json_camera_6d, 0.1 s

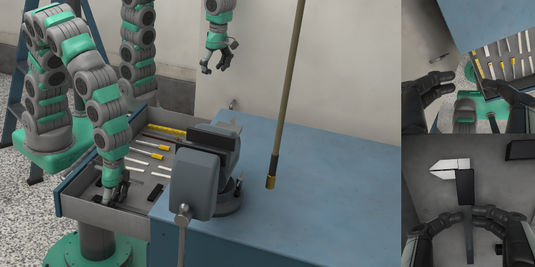R -252 209 1399, -7 86 51, 33 -47 82, 10, tips 0 -15 130, 12 12 131, -12 12 131. L 49 -213 1636, -6 86 51, -68 34 -65, 42, tips 0 30 130, 12 -29 131, -12 -29 131. Camera 917, 6 -85 -52
{"right": {"position": [-0.252, 0.209, 1.399], "rotation": [-0.942, -0.223, 0.251, 0.329, -0.468, 0.821], "gripper": 0.010, "thumb": [0.000, -0.015, 0.130], "index": [0.012, 0.012, 0.131], "middle": [-0.012, 0.012, 0.131]}, "left": {"position": [0.049, -0.213, 1.636], "rotation": [0.726, 0.388, -0.568, -0.685, 0.339, -0.645], "gripper": 0.042, "thumb": [0.000, 0.030, 0.130], "index": [0.012, -0.029, 0.131], "middle": [-0.012, -0.029, 0.131]}}

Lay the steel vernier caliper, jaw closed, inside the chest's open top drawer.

{"right": {"position": [-0.252, 0.210, 1.399], "rotation": [-0.942, -0.223, 0.250, 0.329, -0.468, 0.820], "gripper": 0.014, "thumb": [0.000, -0.018, 0.130], "index": [0.012, 0.014, 0.131], "middle": [-0.012, 0.015, 0.131]}, "left": {"position": [0.049, -0.213, 1.636], "rotation": [0.726, 0.388, -0.568, -0.685, 0.339, -0.645], "gripper": 0.042, "thumb": [0.000, 0.030, 0.130], "index": [0.012, -0.029, 0.131], "middle": [-0.012, -0.029, 0.131]}}
